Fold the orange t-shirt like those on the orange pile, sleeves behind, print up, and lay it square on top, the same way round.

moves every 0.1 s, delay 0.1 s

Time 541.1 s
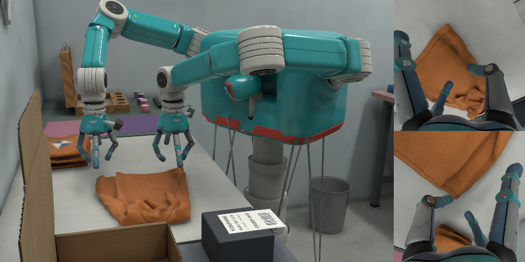C516 R429600531500600500401500485035t500476623i594500611m500524623r405500610e432510593 L483599527499600499597501524040t500527623i596500608m500474623r405500610e532522481

R501503502500506500500r497500497 L492498473498500501500
R502503501500506500500r497500497 L491498473
R502503501500506500500r497500497 L489498474499500501500
R502504501500506500500r497500497 L488499476499500501500
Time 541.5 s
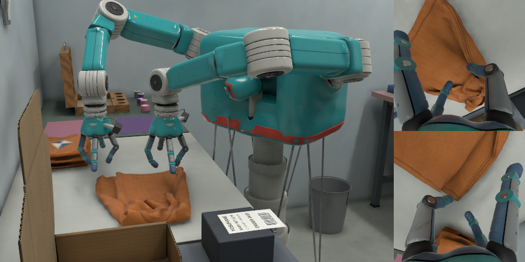C516 R430602531500600500400500493035t500476623i594500611m500524623r406500611e432510593 L479599515498600497597502524040t500527623i596500608m500474623r405500610e535523477

R502504502500506500500 L488501477498500501500
R502504502500506500500 L488502478498500501500
R502504501500506500500e502499497 L488503480498500501500
R502504501500505500500 L488504482498500501500
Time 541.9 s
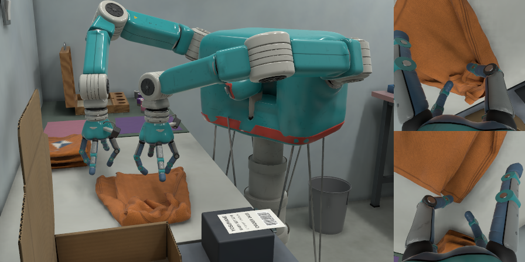C516 R430604532500600500400500503035t500476623i594500611m500524623r406500611e432511592 L473600505497600495597504524040t500527623i596500608m500474623r405500610e536525475

R502503501500505501500 L488505483499500502500
R502504501500505501500 L489506485499500502500
R502503501500505500500 L489506487
R502503501500504500500 L490506490499500501500
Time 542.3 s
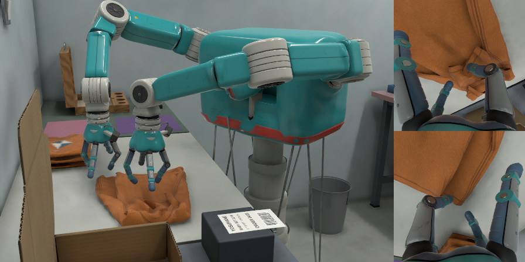C516 R431606532499600500400499509035t500476623i594500611m500524623r406500611e433511591 L468602498495600494597506524040t500527623i596500608m500474623r405500610e535528476

R501503501500503500500 L491505492499500501500
R502502501500503500500 L493503493499500501500
L496501496
hold
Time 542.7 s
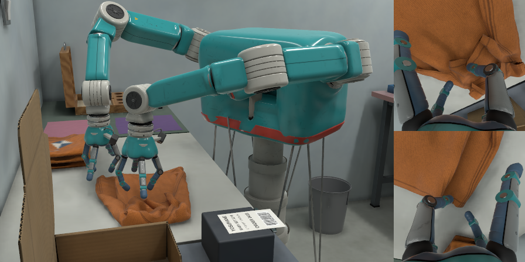C516 R431608532500600500401500515035t500476623i594500611m500524623r406500611e433512590 L463605494494600493597508524040t500527623i596500608m500474623r405500610e534531478

hold
L501499501
R500499501 Lt500496500m500504500
R500501501 L500501501500499500500t500493498i499500501m500510497
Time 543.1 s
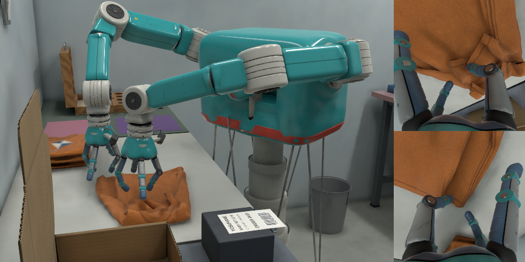C516 R431608532500600500401500515035t500476623i594500611m500524623r406500611e433512590 L463605494494600493597508524040t500527623i596500608m500474623r405500610e533531478

R501502500 L499503501500497500500t500497500i501500500m500503500
R501504500 L499505502500495500500t500493498i499500501m500511496r500500499
R501504500 L499506502501494499500t500486494i496500503m500520490r502500502
R500505501 L499507502501494499500t500501501i500500501m500497501r498500498
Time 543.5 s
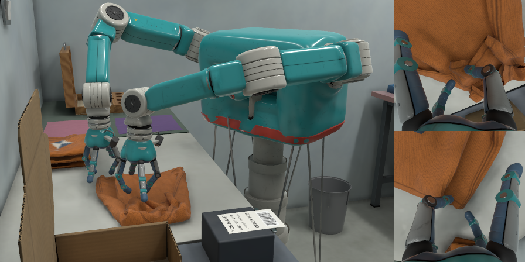C516 R431610532500600500401500515035t500476623i594500611m500524623r406500611e433513590 L463608494495600493595507529024t500520622i596500609m500482621r406500610e533533479

R500506501 L499507502501494499500
R500506501 L499507502500493500500r497500497
R501506501 L498507502500493500500r497500497
R501505500 L498507501501494499500
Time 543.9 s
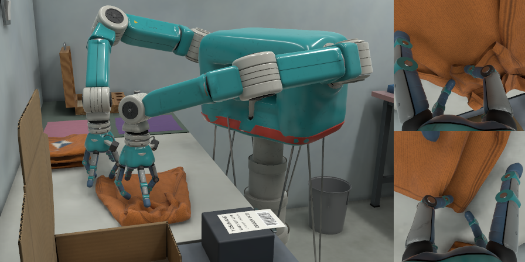C516 R431613532500600500401500515035t500476623i594500611m500524623r406500611e433515589 L462611495497600493592506539030t500522623i595500609m500479623r406500611e531536481

R501505500 L499507502501494499500
R501504501 L499505502500495500500
R501503501 L499503501500496500500
L500501501
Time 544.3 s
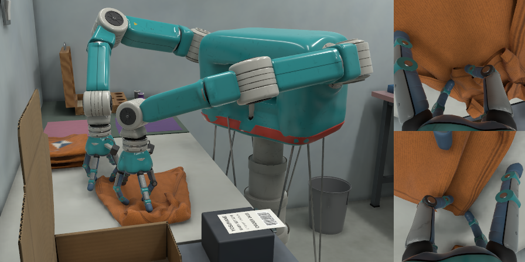C516 R431615532500600500401500515034t500477623i594500611m500524623r406500611e433516588 L461615495498600494589504546032t500522623i596500609m500477623r406500611e530539484

Rt500499501
Rt500498501
hold
Rt500502501m500496500r498500498
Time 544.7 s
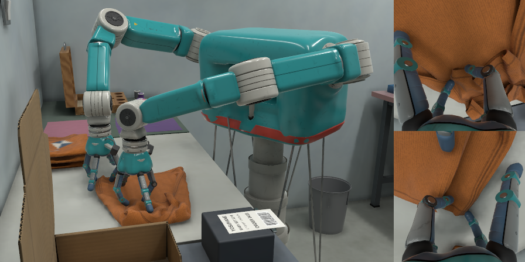C516 R431615532500600500401500515034t500477623i594500611m500524623r406500611e432517588 L461615495498600494588504547032t500522623i596500609m500477623r406500611e530539484

Rt500504501m500495500
Rm500495500
Rt500505500m500495500
Rt500505500m500495500
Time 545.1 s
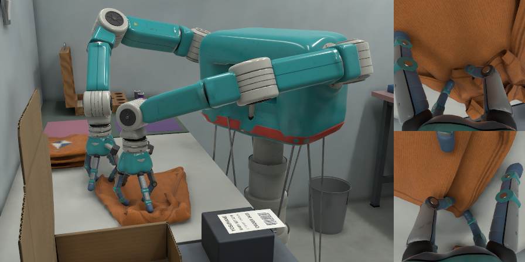C516 R431615532500600500401500515026t500481623i594500611m500520623r407500611e432517588 L461615495498600494588504547032t500522623i596500609m500477623r406500611e530539484

Rt500504500m500495500
Rt500504501m500494500
Rt500503501m500494500
Rt500504501m500494500
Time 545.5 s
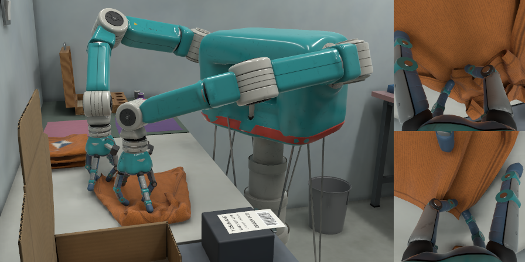C516 R431615532500600500401500515014t500487623i594500611m500514624r407500611e432517588 L461615495498600494588504547032t500522623i596500609m500477623r406500611e530539484

Rt500504500m500494499
Rt500504500m500494499
Rt500504500m500494499
Rt500503501m500494500
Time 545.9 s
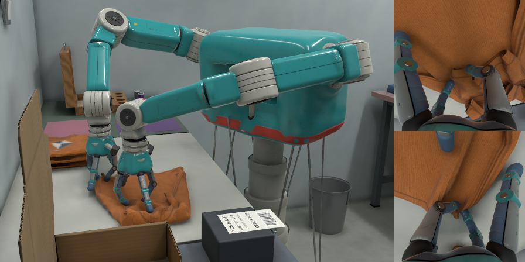C516 R431615532500600500401500515003t500493623i594500611m500509624r407500611e432517588 L461615495498600494588504547032t500522623i596500609m500477623r406500611e530539484

Rt500498500m500493499
Rt500500499m500493501
Rt500512493i501500499m500481488r498500498
Rt500524485i499500501m500470474r501500501
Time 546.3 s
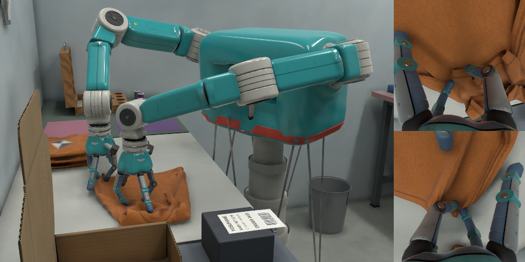C516 R431615532499600500401499515002t500490624i594500611m500506625r407500611e433516588 L461615495498600494588504547032t500522623i596500609m500477623r406500611e530539484

Rt500531477i496500503m500463460r503500503
Ri495500504r505500504
Ri494500504m500462462r505500504
Ri494500504r505500503
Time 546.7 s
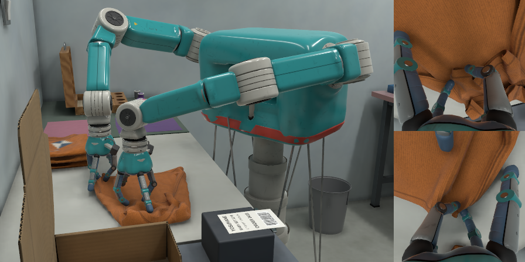C516 R431615532499600500401499515000t500494623i590500614m500507624r410500614e433516588 L461615495498600494588504547032t500522623i596500609m500477623r406500611e530539484

Ri495500504r504500502
Ri494500503r502500501
Ri495500503r505500503
Ri497500502r506500503
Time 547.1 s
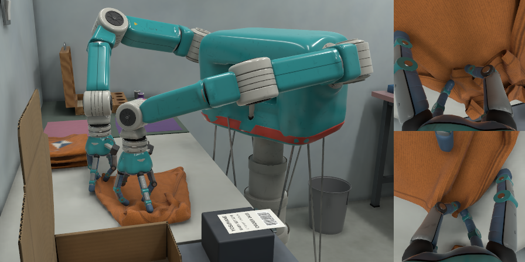C516 R431615532499600500401499515000t500494623i583500619m500507624r415500617e433516588 L461615495498600494588504547032t500522623i596500609m500477623r406500611e530539484

Ri496500502r506500503
Ri497500501r504500502
Ri499500500r504500502
Ri498500501
Ri497500501
hold
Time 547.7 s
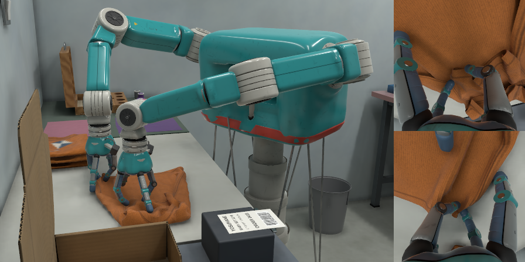C516 R431615532499600500401499515000t500494623i578500621m500507624r424500622e433516588 L461615495498600494588504547032t500522623i596500609m500477623r406500611e530539484

hold
hold
Rr501500500
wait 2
Lt500487500m500507501
hold
Lt500485498m500508500
Lt500487496m500510498
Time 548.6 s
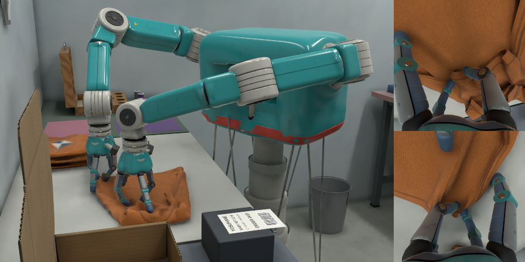C516 R431615532499600500401499515000t500494623i575500622m500507624r425500622e433516588 L461615495498600494588504547020t500514624i596500609m500481624r406500611e530539484

Lm500511497
Lm500511496
Lm500511496
hold
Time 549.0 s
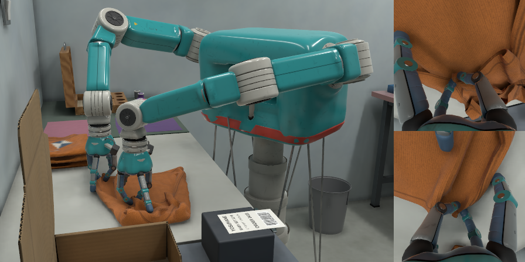C516 R431615532499600500401499515000t500494623i575500622m500507624r425500622e433516588 L461615495498600494588504547002t500504622i596500609m500489623r406500611e530539484

hold
Lm500510495
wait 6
R499500502 L500496500
R497498501 L499493500500501500500
R496495501500499500500 L498490501501502501500
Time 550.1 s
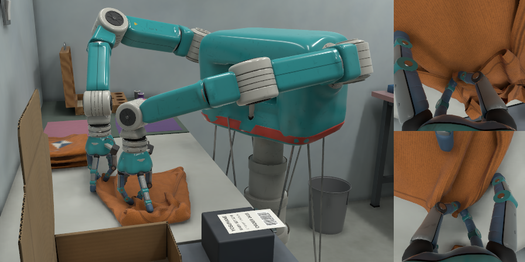C516 R431615532499600500401499515000t500494623i575500622m500507624r425500622e432516588 L461615495498600494588504547002t500505622i596500609m500490623r406500610e530539484

R496492500500498500500 L498489501
R495490500500498500500 L497488500500501501500
R495489500500498500500 L497488500500502501500
R496488501500498500500 L496487500501502501500
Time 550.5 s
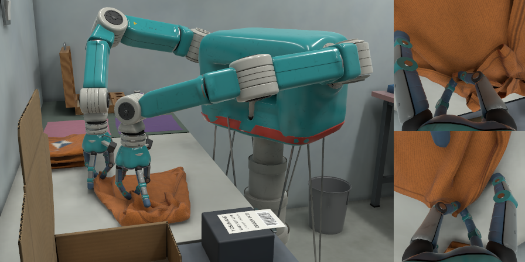C516 R429613532500600500401500513000t500494623i575500622m500507624r425500622e432516590 L460611495497600495589505546002t500505622i596500609m500490623r406500610e530537484

R498488501500498500500e501492502 L496486500501502501500
R500489501499498501500 L495486500500503502500
R500489501499498502500 L495486499500504502500
R500489502500498502500 L494487499500504503500
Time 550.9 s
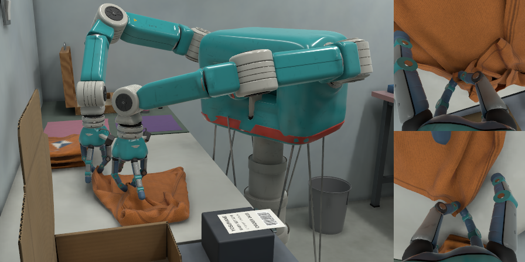C516 R428608532499600499400499510000t500494623i575500622m500507624r425500622e432513591 L458605495495600496591506542002t500505622i596500609m500490623r405500610e530534484

R500489501500498502500 L494488499500504503500
R501490501 L494489499500504503500
R501491502500499501500 L495490498500503502500
R500492501499498502500 L495491499500502502500
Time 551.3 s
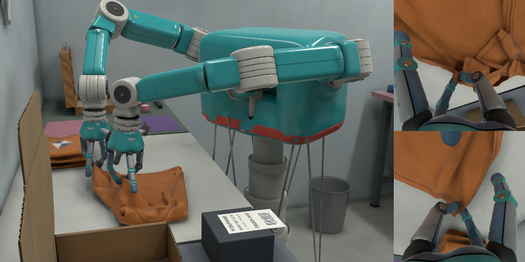C516 R427604532497600499400497507000t500494623i575500622m500507624r425500622e433510592 L455600494491600497593510536002t500505622i596500609m500490623r405500610e530532484

R500494500 L496493500500502502500
R501496501 L498495500
hold
hold
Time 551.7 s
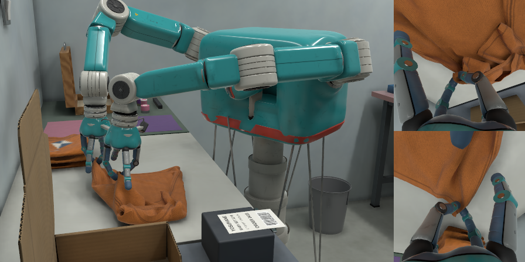C516 R427602532495600498400495506000t500494623i575500622m500507624r425500622e433508593 L453598494488599497593512534002t500505622i596500609m500490623r405500610e529531484

hold
hold
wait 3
R501496501 L501498500
R502494503500499501500 L500497500500501500500
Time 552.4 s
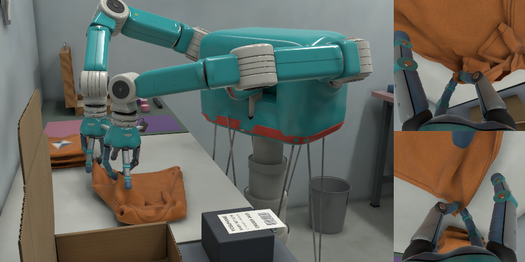C516 R427602533495600499400495506000t500494623i575500622m500507624r425500622e433508593 L453598494488599497593512534002t500505622i596500609m500490623r405500610e529531484

R502492504 L500496500
R501492505500499501500 L500495500499501501500
R501491505500499501500 L500495500499501501500
R502490505500498502500 L500495500499502501500
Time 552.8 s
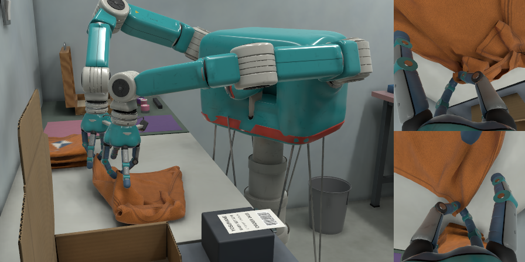C516 R428599534494600499400494504000t500494623i575500622m500507624r425500622e433506595 L452597493487599497594513532002t500505622i596500609m500490623r405500610e530531484

R502490505 L500495500
R502490506499499501500 L500495499500501501500
R502491506499499501500 L500496499500501501500
R502491505500499501500 L500496500
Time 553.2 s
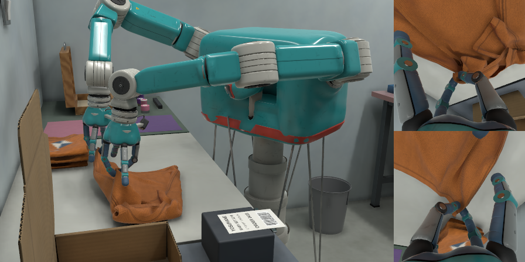C516 R428596536492600498400492502000t500494623i575500622m500507624r425500622e433502597 L452595493486599497594514530002t500505622i596500609m500490623r405500609e530530483

R501492504500499501500 L500496500500501500500
R501494503500499501500
R501496502 L501498501499501501500
hold
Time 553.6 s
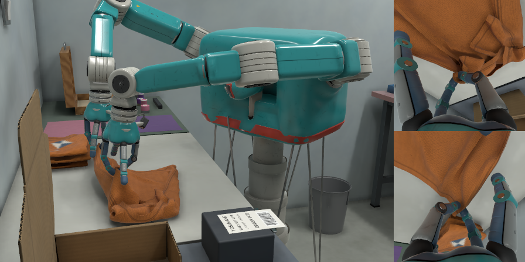C516 R429593538490600498400490501000t500494623i575500622m500507624r425500622e433500599 L452595493486599497595514529002t500505622i596500609m500490623r405500609e530529483

L501498500500500500500
L500498500
hold
hold
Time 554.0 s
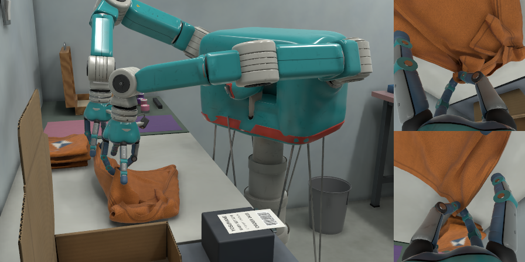C516 R429593538490600498400490501000t500494623i575500622m500507624r425500622e433500599 L452594493486599497595515529002t500505622i596500609m500490623r405500609e530529483

hold
hold
hold
hold
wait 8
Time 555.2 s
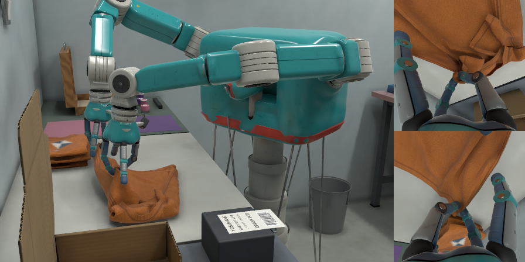C516 R429593538490600498400490501000t500494623i575500622m500507624r425500622e433500599 L452594493486599497595515529002t500505622i596500609m500490623r404500609e530529483

hold
hold
hold
hold
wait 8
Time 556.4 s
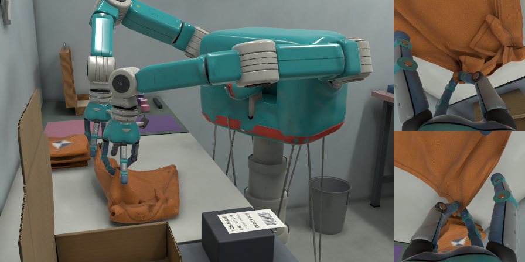C516 R429593538490600498400490501000t500494623i575500622m500507624r425500622e433500599 L452594493486599497595515529002t500505622i596500609m500490623r404500609e530529483

hold
hold
hold
hold
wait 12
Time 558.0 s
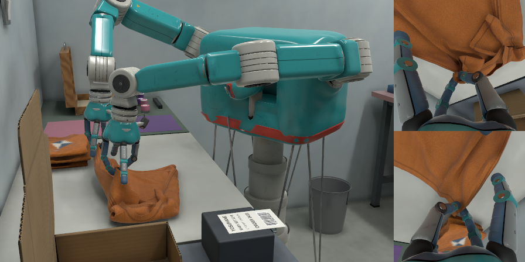C516 R429593538490600498400490501000t500494623i575500622m500507624r425500622e433500599 L452594493486599497595515529002t500505622i596500609m500490623r404500609e530529483

hold
hold
hold
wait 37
R501501501500499501500e502499497 L502499501
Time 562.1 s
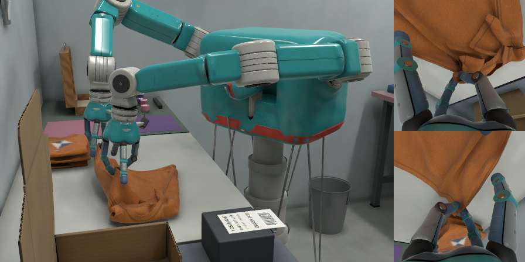C516 R429593538490600498400490501000t500494623i575500622m500507624r425500622e433500599 L452594493486599497595515529002t500505622i596500609m500490623r404500609e530529483

R501503501e502499497 L502500501500500501500
R501504501499499501500e501500497 L503500501499500502500
R501505501499498502500e500501498 L504500502499500502500
R502506502e501501497 L504501503500500502500
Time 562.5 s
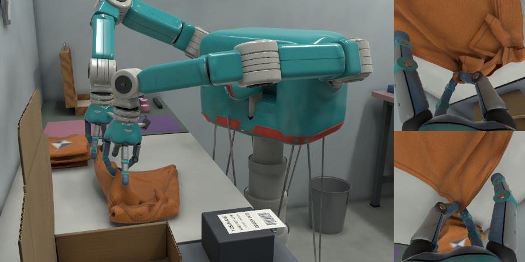C516 R429595538489599497401489499000t500494623i575500622m500507624r425500622e434500598 L453595493484599496594517529002t500505622i596500609m500490623r404500609e531529482

R503506502500498502500e501502497 L505502502500500502500e504496495
R503505502500498502500e501501497 L506502502e504495495
R504505502499498503500e501500496 L506502504499500502500e505498493
R507505503499498504500e502499496 L507503504e506499493
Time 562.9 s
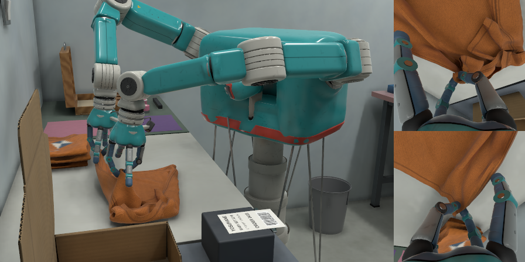C516 R430598538486599497401486497000t500494623i575500622m500507624r425500622e434500597 L455596494482598495594519529002t500505622i596500609m500490623r404500609e533527479

R510505504499498505500e502500496 L509504503500500502500
R512503505499498506500e501501497 L510505504500500502500
R514503505499498506500e502499496 L511505504499500502500
R515504505499498506500t500527478e501502495 L511506505499500502500
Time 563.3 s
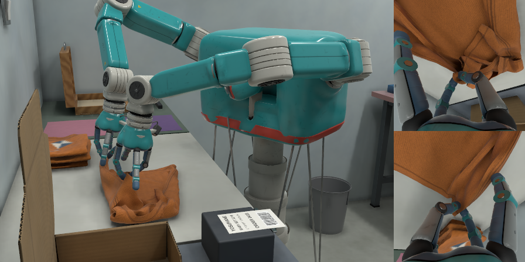C516 R434601540478597495403478494000t500494623i575500622m500507625r425500622e435500596 L458599495479598495593522529002t500505622i596500609m500490623r404500609e536527476

R514504505499498506500e499506496 L512507504499500502500
R512505505499498506500e500506494 L511507504500500502500
R511507504499499505500e503503491 L510507504500500502500
R510508504499499505500 L509508504
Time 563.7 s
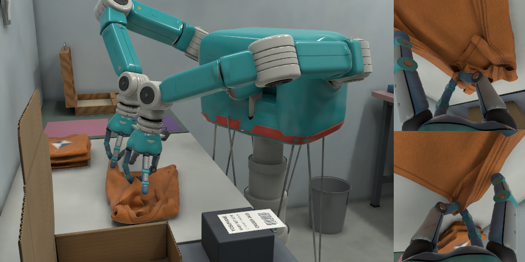C516 R439603541470595492405469491000t500494623i575500622m500507625r425500622e435502593 L463602497475597494592525529001t500504622i596500609m500490623r404500609e538526473

R509509504499499505500 L509509504499500501500
R508509503499499504500 L508508503499500502500
R508509502499499504500e499512492 L508508503
R507508502499499504500e497515495 L507507503500500501500
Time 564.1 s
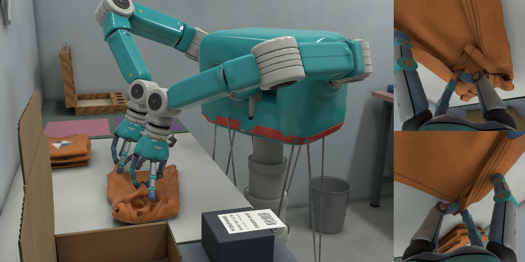C516 R442608542463593491408462490000t500494623i575500622m500507625r425500622e437504589 L466607498473596493592528528001t500504622i596500609m500490623r404500609e540527471

R506508502499499503500e497515496 L506507503
R505507502499500503500e497515496 L506506503500500501500
R504506501499500503500e497513497 L504505502
R503503501 L503503501
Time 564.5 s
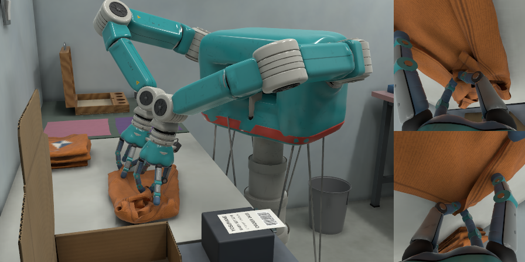C516 R445612543459590489410458490000t500494623i575500622m500507625r425500622e435510587 L469610499472596493591529529001t500504622i596500609m500490623r404500609e541529470

R501500501
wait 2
L500498501
hold
R500499501
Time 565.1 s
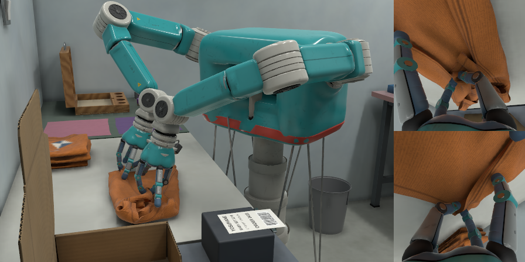C516 R445612543458590489410457490000t500494623i575500622m500507625r425500622e435512586 L469611499472596493591529529001t500504622i596500609m500490623r404500609e541529470

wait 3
Lt500510499
hold
Lt500511500
Lt500516502
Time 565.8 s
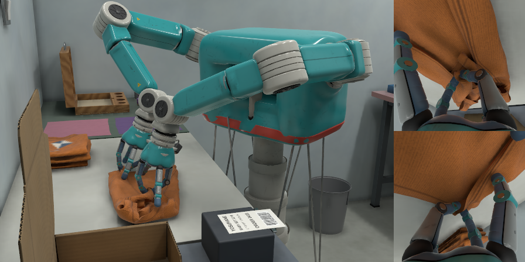C516 R445613543458590489410457490000t500494623i575500622m500507625r425500622e435512586 L469611499472596493591529528003t500509621i596500609m500493622r404500609e541529470

Lt500516502
hold
hold
hold
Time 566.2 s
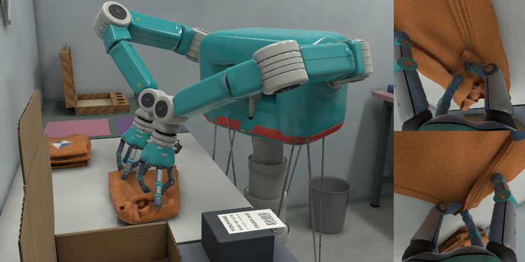C516 R445613543458590489410457490000t500494623i575500622m500507625r425500622e435512586 L469611499472596493591529528015t500527623i596500609m500499619r404500609e541529470

hold
Rt500515490
Rt500491498
Rt500491498
Rt500490498
R501499501t500487499
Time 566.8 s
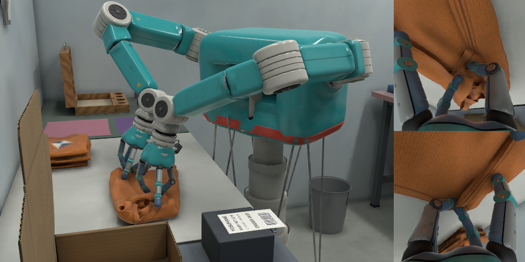C516 R445613543458590489410457490000t500480625i575500622m500489612r425500622e435512586 L469611499472596493591529528018t500530623i596500609m500499619r404500609e541529470

hold
hold
hold
Rt500500498
